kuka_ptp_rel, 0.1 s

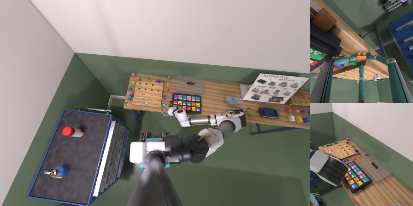R joints 59 62 -122 127 -12 -37 17, 408 -98 12, 47 43 -77, -30 90 32, 30, tips 0 -22 199, 19 12 199, -17 10 199. Torso joints 493. Base. Camera 31 -11 1136, 36 0 -93, -1 -100 0

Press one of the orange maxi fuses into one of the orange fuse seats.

GRIP(13.2)
SET_thumb({thumb_x 0.0, thumb_y 1.4, thumb_z -0.8})
SET_index({index_x -1.4, index_y -0.4, index_z -1.0})
SET_middle({middle_x 1.6, middle_y -1.1, middle_z -0.5})
